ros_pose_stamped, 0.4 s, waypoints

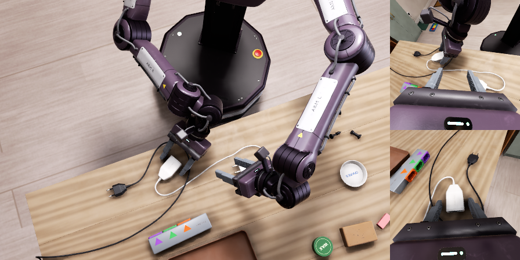R 633 -13 18, 64 -31 -70, -43 -90 0, 64. L 626 140 119, -23 -67 -70, -73 60 -33, 60. Camera 881 65 1236, -28 -3 -96, -25 97 4
right_pose: {position: {x: 0.6325, y: -0.0132, z: 0.0179}, orientation: {x: 0.900, y: -0.204, z: 0.375, w: 0.085}}
right_gripper: {position: 0.0637}
left_pose: {position: {x: 0.6260, y: 0.1398, z: 0.1192}, orientation: {x: 0.342, y: -0.857, z: 0.292, w: 0.251}}
left_gripper: {position: 0.0601}

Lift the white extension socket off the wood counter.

right_pose: {position: {x: 0.6321, y: -0.0124, z: 0.0182}, orientation: {x: 0.900, y: -0.204, z: 0.375, w: 0.084}}
right_gripper: {position: 0.0237}
left_pose: {position: {x: 0.6259, y: 0.1398, z: 0.1194}, orientation: {x: 0.342, y: -0.857, z: 0.292, w: 0.251}}
